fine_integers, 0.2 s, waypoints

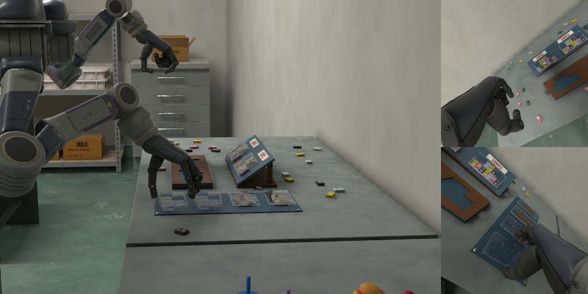R 392 -190 31, 0 0 -100, 100 5 0, 66, tips 15 6 125, 21 88 126, 4 88 125, -12 88 122, -27 90 109. L 363 362 246, 0 0 -100, -100 0 0, 17, tips 17 -25 106, 17 -69 108, 6 -44 75, -10 -40 66, -22 -39 60. Base. Camera 373 -1601 407, 9 98 -19, 100 -9 0
39189,-18985,3074,21692,22699,-59,6648,1493,622,12450,2094,8782,12554,407,8758,12539,-1242,8817,12170,-2728,8964,10906,36302,36243,24623,22202,-22200,-19,1692,1694,-2467,10617,1708,-6945,10753,603,-4373,7469,-1002,-4042,6575,-2170,-3897,5995,0,0,0

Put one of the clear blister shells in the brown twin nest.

39177,-18935,2136,21696,22687,-51,6695,1521,542,12448,2097,8714,12552,404,8738,12537,-1247,8769,12170,-2727,8967,10929,36301,36238,24624,22201,-22199,-21,1763,1652,-2386,10665,1706,-6957,10758,603,-4376,7483,-1016,-4061,6636,-2147,-3898,6011,-8,-22,1
